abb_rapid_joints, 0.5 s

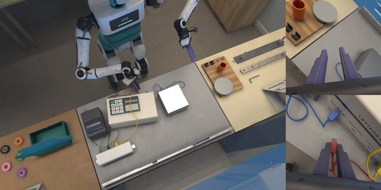R joints 51 32 -63 111 -133 91 45, 476 -95 61, 30 12 -95, 36 -93 0, 16. L joints 96 74 -97 130 -131 73 -63, 512 332 214, 68 14 -72, 62 -63 46, 30. Torso joints 359. Base. Camera 993 -302 1458, -31 15 -94, 47 88 -1
T_ROB_R: MoveAbsJ [51.5,31.7,-62.9,110.7,-132.7,91.1,44.6], vmax, fine, tool0;
T_ROB_R: g_MoveTo 15.8;
T_ROB_L: MoveAbsJ [95.9,74.2,-96.9,130.4,-131.5,73.3,-63.2], vmax, fine, tool0;
T_ROB_L: g_MoveTo 29.8;
Set_torso [359.0];
Set_base [0.0,0.0,0.0];

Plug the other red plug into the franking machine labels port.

T_ROB_R: MoveAbsJ [55.5,33.6,-69.2,114.7,-140.4,99.7,82.4], vmax, fine, tool0;
T_ROB_R: g_MoveTo 8.7;
Set_base [0.2,0.0,0.0];
